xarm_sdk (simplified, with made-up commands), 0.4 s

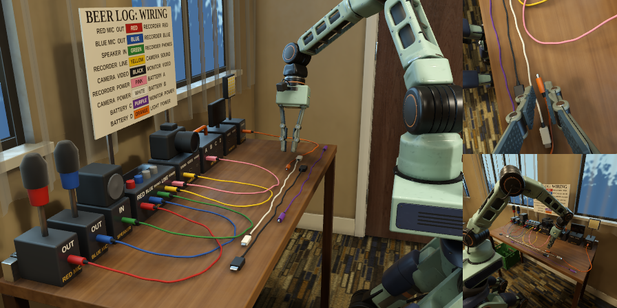R 414 -250 73, -1 35 -94, 100 3 1, 18. Base. Camera 87 1077 480, 35 -89 -30, -93 -35 -3
arm.set_servo_cartesian([414.3, -250.2, 73.1, 179.7, -20.7, 91.8])
arm.set_gripper_position(112)
base.move(0.0, 0.0, 0.0)

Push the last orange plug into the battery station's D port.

arm.set_servo_cartesian([416.0, -240.6, 30.0, 179.8, -20.8, 95.1])
